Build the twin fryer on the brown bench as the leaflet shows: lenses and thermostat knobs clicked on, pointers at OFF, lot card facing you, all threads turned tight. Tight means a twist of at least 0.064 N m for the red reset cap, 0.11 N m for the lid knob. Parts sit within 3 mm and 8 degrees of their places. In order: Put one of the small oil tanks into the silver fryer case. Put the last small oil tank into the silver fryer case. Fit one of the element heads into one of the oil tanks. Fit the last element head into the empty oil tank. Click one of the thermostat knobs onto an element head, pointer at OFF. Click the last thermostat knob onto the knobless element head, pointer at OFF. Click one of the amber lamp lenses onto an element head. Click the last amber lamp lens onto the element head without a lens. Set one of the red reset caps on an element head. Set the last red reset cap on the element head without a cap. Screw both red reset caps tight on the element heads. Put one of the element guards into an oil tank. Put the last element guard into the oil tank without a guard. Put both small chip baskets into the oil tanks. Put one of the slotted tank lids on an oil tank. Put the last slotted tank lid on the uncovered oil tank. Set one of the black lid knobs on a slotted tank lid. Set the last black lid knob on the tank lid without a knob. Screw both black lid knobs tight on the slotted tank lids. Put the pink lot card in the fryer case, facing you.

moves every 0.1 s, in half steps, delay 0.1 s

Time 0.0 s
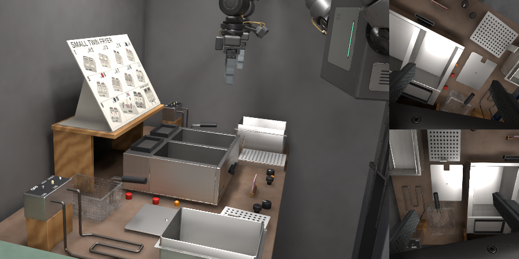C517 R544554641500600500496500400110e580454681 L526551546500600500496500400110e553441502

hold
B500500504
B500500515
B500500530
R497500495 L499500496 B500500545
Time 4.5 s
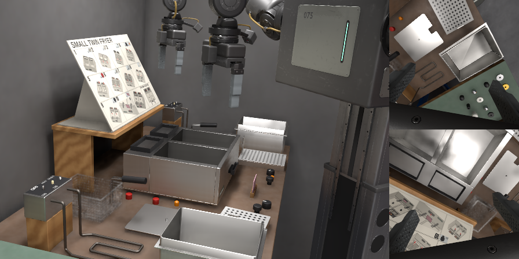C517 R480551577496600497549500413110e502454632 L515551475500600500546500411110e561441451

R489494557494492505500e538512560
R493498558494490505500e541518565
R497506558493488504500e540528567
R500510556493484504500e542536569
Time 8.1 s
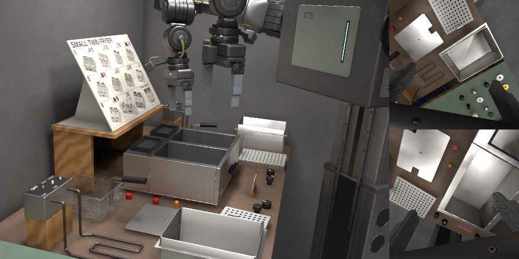C517 R491578548509599492457511590110e476493611 L515551475500600500546500411110e561441451

R481488509509478511500e501462475
R485488508508482509500e502470480
R488492505506488506500e500480485
R493496504505492506500e500486494
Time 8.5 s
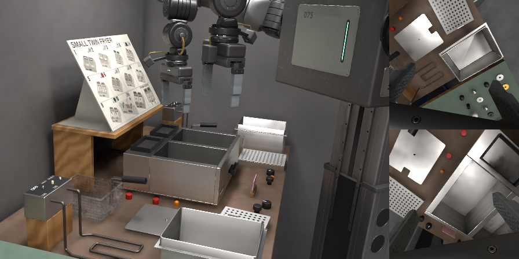C517 R487575549501600499443501582110e476485606 L515551475500600500546500411110e561441451

hold
hold
hold
B500500499
B500500493
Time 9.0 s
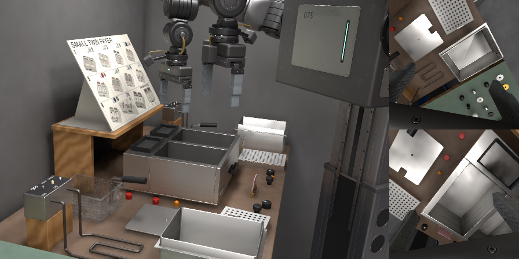C517 R487575550500600500442500581110e477484605 L515551476500600500546500411110e561441451

B500500483
B500500471
R501500504 B500500461
L498500506 B500500451
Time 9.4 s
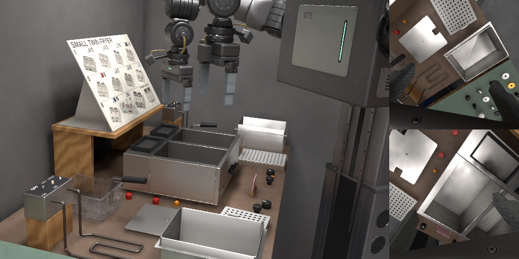C517 R488575557500600500447500585110e480484611 L512551481500600500541500409110e557441453

R501500504 B500500443
B500500434
R501498502 B500500429
L501498502 B500500423
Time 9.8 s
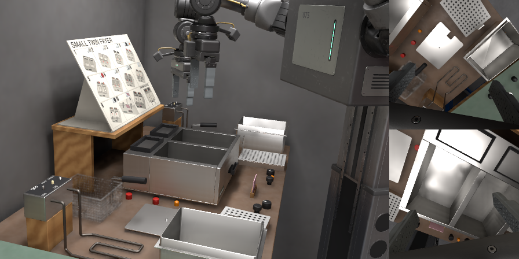C517 R493575578500600500462500592110e493484631 L504551499500600500525500403110e545441463

B500500419
B500500416
B500500416
R502500501 B500500417
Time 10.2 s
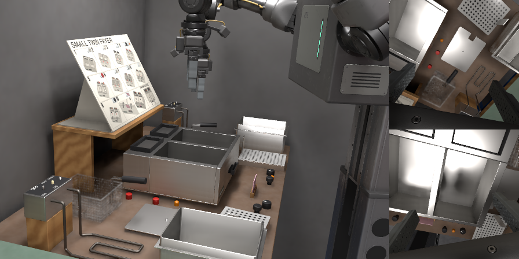C517 R509575608500600500487500599110e526484661 L498551529500600500499500400110e527441486

B500500419
B500500423
L501500498 B500500429
B500500436
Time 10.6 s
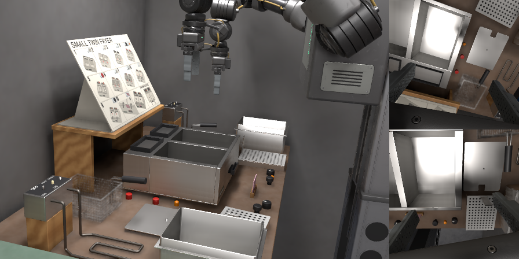C517 R525575627500600500507500600110e549484675 L499551552500600500479500402110e519441502

R499500498 B500500442
B500500452
L499500496 B500500461
R499498498 B500500471
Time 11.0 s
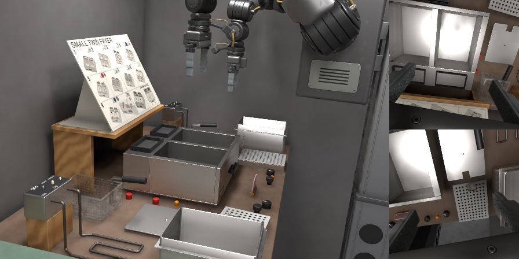C517 R542575641500600500524500597110e577484684 L504551571500600500462500407110e514441520

R497498497 B500500482
L499500496 B499500493
R497500497 B490500499
B475500501
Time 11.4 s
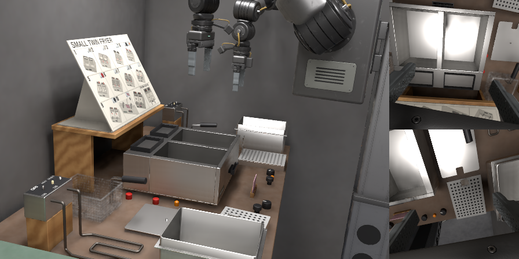C517 R546575643500600500528500596110e583484685 L505552574500600500459500409110e515441523

B460500501
B449500501
B443500501
B443500501
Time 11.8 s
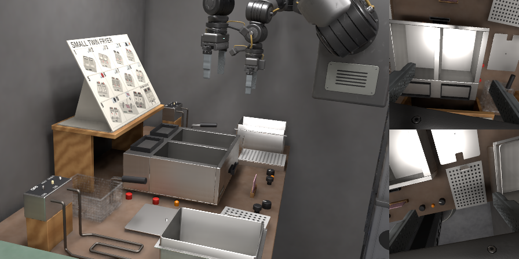C517 R564575634500600500527500596110e600484677 L524551566500600500459500409110e533441515

B449500501
B462500501
B477500501
R491504503
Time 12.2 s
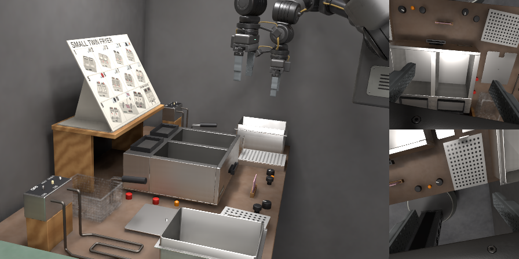C517 R580575627500600501527500596110e615484670 L540551558500600500460500408110e548441508

hold
hold
hold
hold
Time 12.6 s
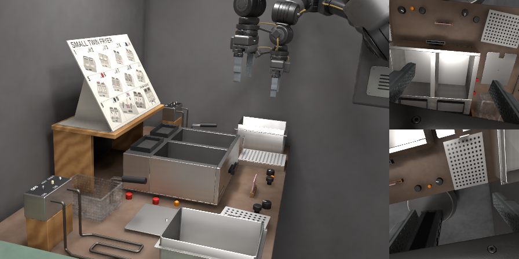C517 R578575627500600500527500596110e615484670 L538552559500600500460500408110e548441508

hold
hold
L498500501
hold
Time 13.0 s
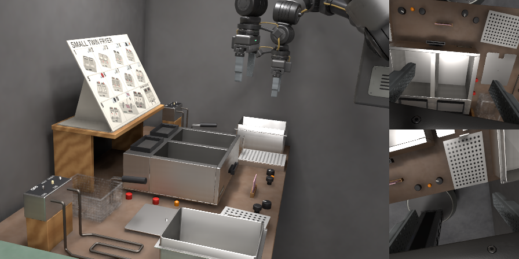C517 R579575627500600500527500596110e615484670 L539551558500600500460500408110e548441508

hold
hold
R502504509500500500460e506494502 L497506482500486500460
R499512523500500500460e511490503 L491516462500470500460e468512469
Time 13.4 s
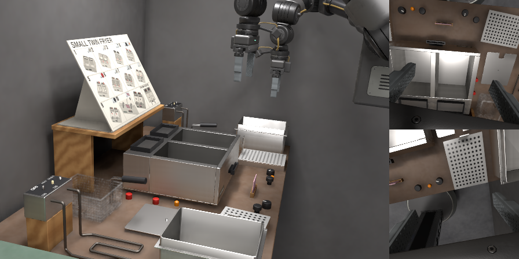C517 R579575628500600500527500596110e616484670 L539551558500600500462500408110e548441507

R497524545500500500460e522502511 L481530432500448500460e433530438
R495532559500500500460 L473538408500432500460e408552411
R494540569500500500460 L470544393500420500460e397570391
R494542574500500500460 L469546388500414500460e411572387
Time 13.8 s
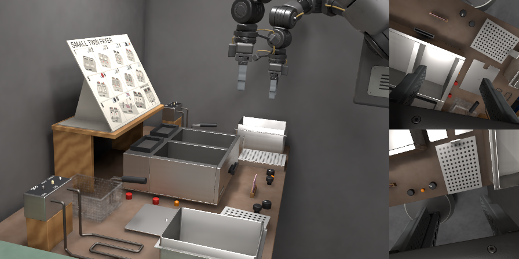C517 R578580636500600500527500596068e619485672 L535557545500600500496500400073e537446497

R498544577502500501463e535542521 L471546389500414500460e429572389
R498544577e532540518 L473546389498414499473e447564392
R500546577e527536514 L473546387498414499500e455570386
R498548577e520528510 L473546387498412499500e466566385
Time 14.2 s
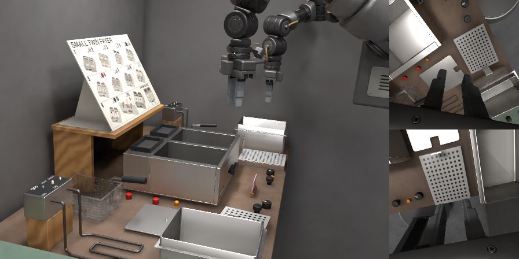C517 R578590653500600500527500596024e626494676 L529567521500600500558500418024e520463470

R495552572 L472546385500414500500e476574378
R495556563 L472546385499414502500e488570379
R497562551 L474546386499414502500e498578374
R499564537499500502500 L475546388498414499500
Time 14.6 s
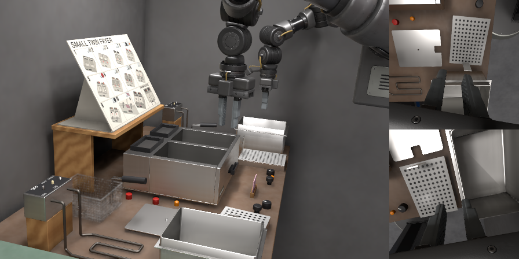C517 R577599665500600500527500596024e628498677 L524575501500600500590500457024e517474451

R500558521 L478546385498414499500
R500542508 L480546385498414499500
R500522500e499518502 L482544386499414502500
Re506510502 L481546383499414502500e553560387
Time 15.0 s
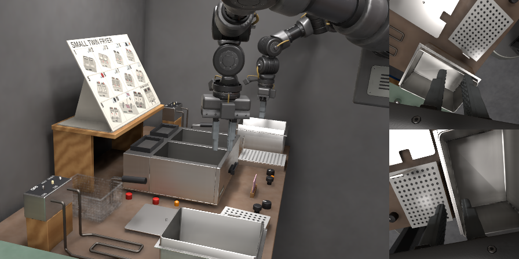C517 R577610669500600500527500596024e626505677 L519585477501600500598499521024e523488423

L481544383499416502500
L482544386500416500500
L480546385500414500500
L482550388500416500500
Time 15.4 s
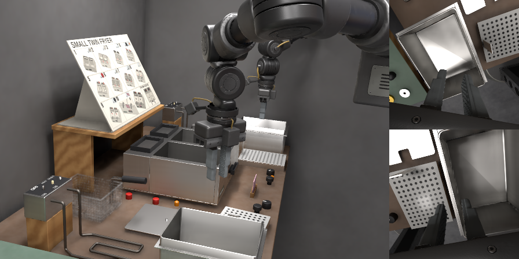C517 R577610668500600500527500596024e627506677 L515594454501600501570499571024e535499403

L482556392498422501500
L485562404498430501500e546542458
L489562434498450501500
L494556465500474500500
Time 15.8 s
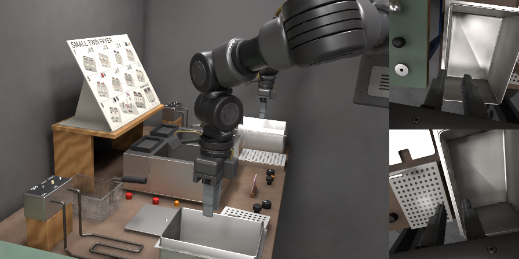C517 R577610668500600500527500596024e627507678 L512606436501600500531500595024e545507395

L497532489499492502500
L501514498
hold
L502500501500500500500
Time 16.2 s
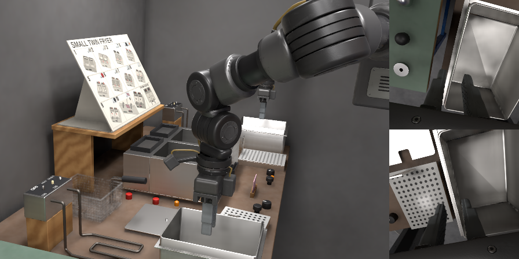C517 R577610668500600500527500596024e627506678 L512610435500600500527500596024e544508395

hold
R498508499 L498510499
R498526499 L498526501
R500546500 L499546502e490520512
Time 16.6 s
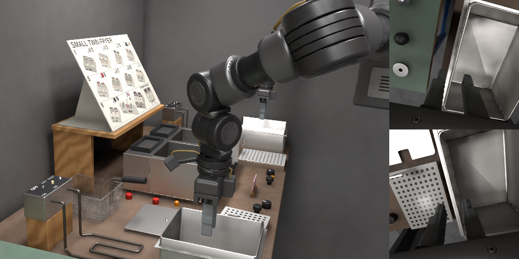C517 R577611668500600500527500596024e627507678 L512611434500600500527500596024e544508395

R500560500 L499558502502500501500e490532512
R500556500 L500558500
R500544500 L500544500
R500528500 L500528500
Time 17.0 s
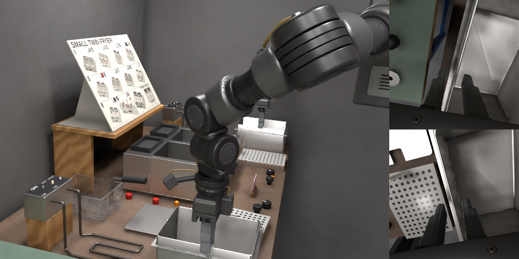C517 R576621668500600500527500596024e624512676 L512622435500600500527500596024e542513397

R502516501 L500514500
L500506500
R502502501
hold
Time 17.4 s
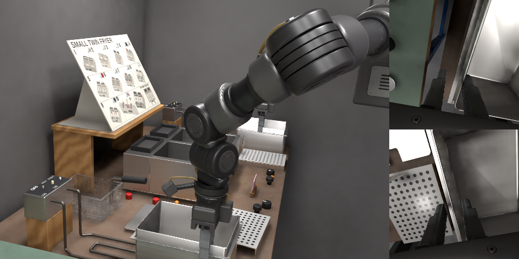C517 R577624668500600500527500596024e623515676 L512624435500600500527500596024e541514398

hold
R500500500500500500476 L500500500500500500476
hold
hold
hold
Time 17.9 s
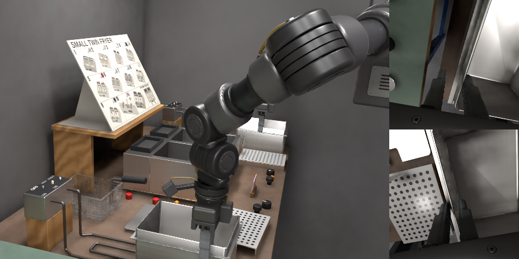C517 R577624668500600500527500596003e623515676 L512625435500600500527500596013e541514398

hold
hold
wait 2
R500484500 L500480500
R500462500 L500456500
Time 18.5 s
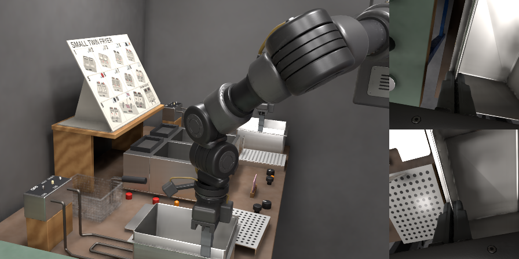C517 R577624668500600500527500596002e623515676 L512624435500600500527500596003e541514398

R497430497 L498422508
R495406490 L495396515502504501500
R480402471 L488390538504510501500
R463412451502502499500 L483398564504514501500
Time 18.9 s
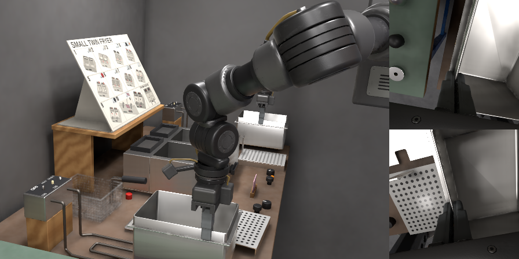C517 R576611667500600499527501596002e626506677 L511609436501600499528501596003e543509396

R443432433e444460477 L477420589504512501500e456466541
R433444423502504499500e430464468 L474436607502510501500e438470561
R431452418e426470463 L477450616502504501500e432472573
R433454417502502501500e425474458 L484460621e433476582
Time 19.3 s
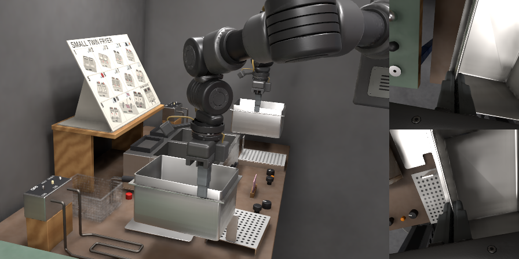C517 R565598654500600500530500595002e614500672 L507595453501600499535501594003e532503407

R433458417502502501500e422478453 L488466622504498501500e437464590
R433460417e420480447 L490470622504498501500e441464599
R431464416e422480441 L488472622504496501500e447470599
R427466417e424480435 L488474624504496501500e454468605
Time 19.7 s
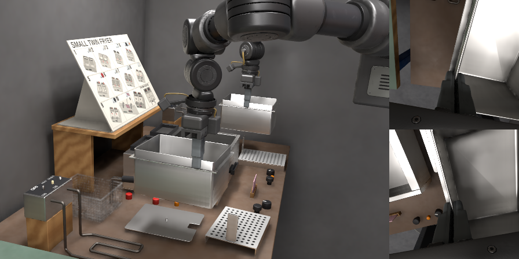C517 R552591638500600500531500595002e599496662 L505589477501600499534501594003e520497427

R427468417e425482431 L486476623504496501500e462466605
R427468415504498501500e426484425 L488474624e469468610
R429470416504496501500e429474416 L488474622504496501500e474478605
R427472415e432468408 L490474622e482484607
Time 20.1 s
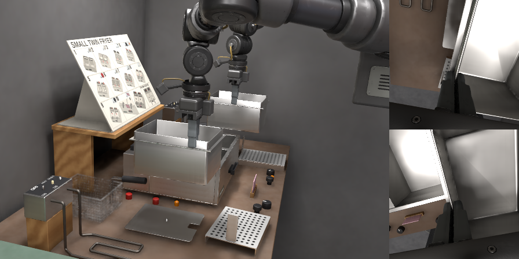C517 R538585622500600500531499595002e585493648 L502585500501600499531501595003e513491449

R426472419502496501500e435474403 L488476622504496501500e487490605
R425474417504496501500e440486400 L490478624e494490611
R427476417504496501500e444494395 L488480624504496501500e500494609
R427482417e448500390 L490482622e508496613
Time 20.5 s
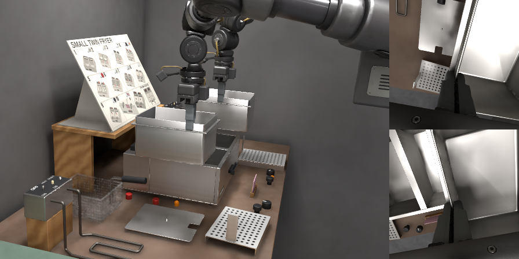C517 R523581606500600501528499596002e573490629 L499581524502600499529500596003e511490472

R433498425502498501500e455512392 L490494616503496503500e510506603
R444514435e463526401 L491508604e514514600
R465532458e475534432 L494530569e509526566
R483538480e486532464 L497540537e503530530
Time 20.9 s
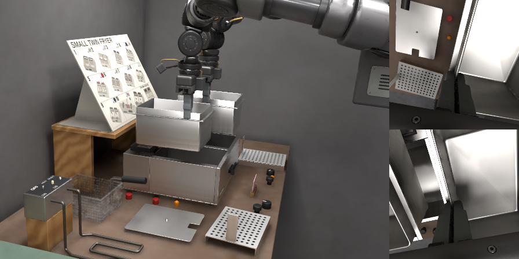C517 R512581593500600501527499596002e567492614 L498581544501600499527500596003e513491489

R497528497e495520488 L499530510e498520506
Re498508493 L502510501
hold
L503496497502500501500
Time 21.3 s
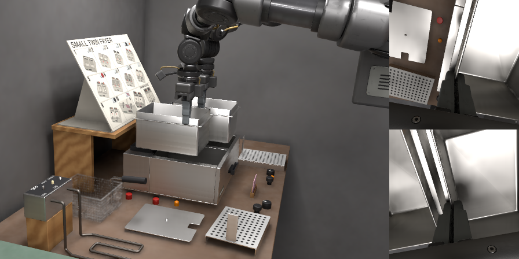C517 R509587591500600501527499596002e565497609 L497587549501600500527500596003e514495494

hold
hold
hold
R504496501
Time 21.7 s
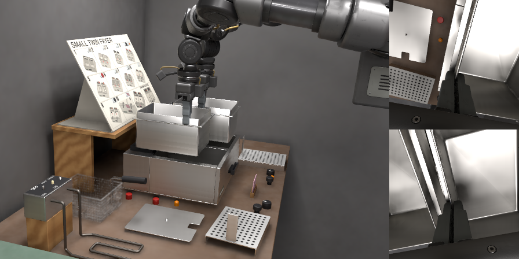C517 R509586591500600501527499596002e565497609 L497587548501600500527500596003e514495493

hold
hold
hold
L516498496
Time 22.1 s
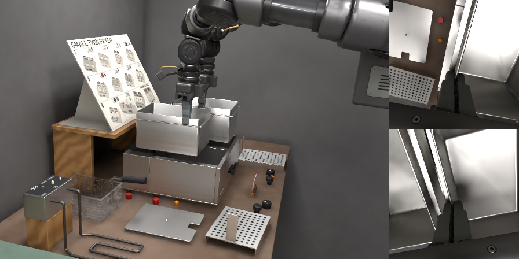C517 R509586591500600501527499596002e565497610 L497587548501600500527500596003e514495493

L534498491
L557498486
L570496482502500499500
L568496483
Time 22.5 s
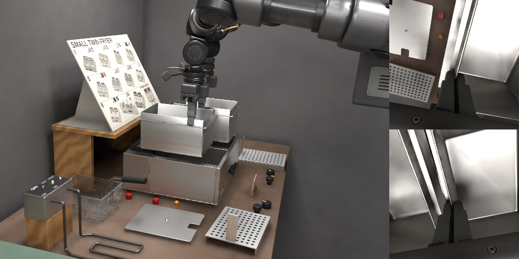C517 R509587591500600501527499596002e565497610 L502587547500600500527500596003e513495491

L552496487
L527496494
L511496499
hold
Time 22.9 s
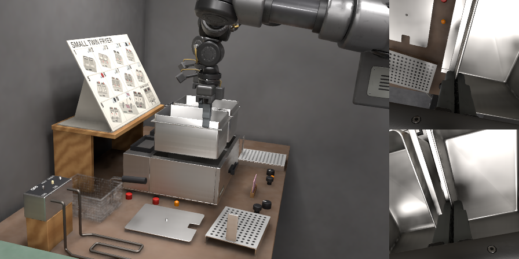C517 R509586591500600501527499596002e565497609 L513587544501600500527499596003e512495487

hold
hold
hold
hold
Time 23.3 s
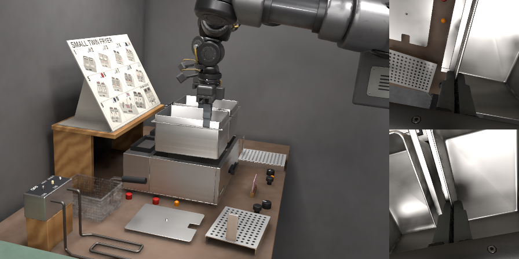C517 R509586591500600501527499596002e565497609 L513587544501600500527499596003e512495487

L502496501
L502496501503500503500
hold
hold
R501508498 L502508501
